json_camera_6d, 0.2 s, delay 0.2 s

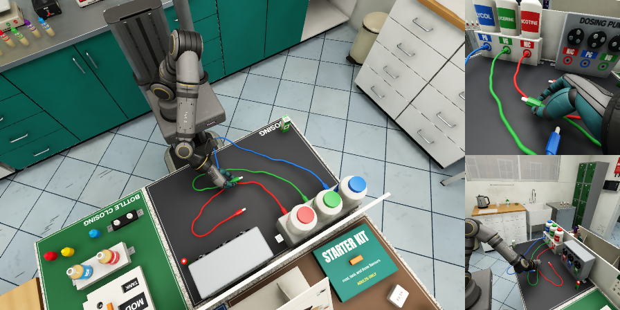R 3 93 924, 64 18 75, 31 83 -46, 4, tips 13 27 104, 14 50 105, 6 37 55. Base. Camera 899, -6 -45 -89
{"arm": {"position": [0.003, 0.093, 0.924], "rotation": [0.707, -0.523, -0.476, 0.305, 0.833, -0.461], "gripper": 0.004, "thumb": [0.013, 0.027, 0.104], "index": [0.014, 0.050, 0.105], "middle": [0.006, 0.037, 0.055]}, "base": [0.000, 0.000, 0.000]}

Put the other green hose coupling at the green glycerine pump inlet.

{"arm": {"position": [0.001, 0.096, 0.917], "rotation": [0.710, -0.514, -0.481, 0.287, 0.835, -0.470], "gripper": 0.000, "thumb": [0.014, 0.038, 0.101], "index": [0.016, 0.038, 0.101], "middle": [0.006, 0.038, 0.053]}, "base": [0.000, 0.000, 0.000]}
